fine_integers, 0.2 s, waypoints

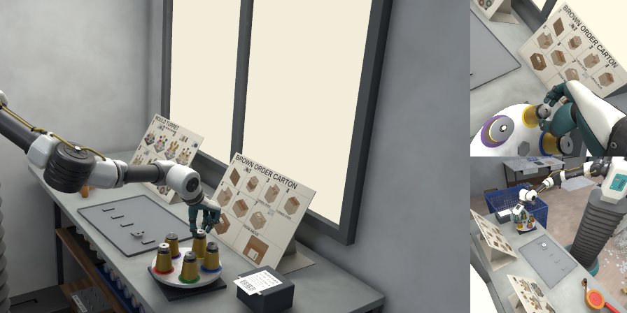R 390 -654 134, 0 0 -100, 98 -19 0, 34, tips 15 22 124, 24 71 125, 6 72 125, -10 41 66, -21 39 59. Base. Camera -827 -1286 827, 87 38 -31, 42 -90 7
39013,-65410,13376,-24170,-20033,33,3385,1465,2220,12434,2403,7060,12495,586,7151,12532,-989,4057,6578,-2149,3876,5934,0,0,0

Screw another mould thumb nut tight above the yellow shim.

39090,-65431,13413,-19421,-24660,38,3469,1432,2176,12397,2402,7089,12464,581,7159,12508,-994,4065,6590,-2076,3964,5920,0,-7,-2
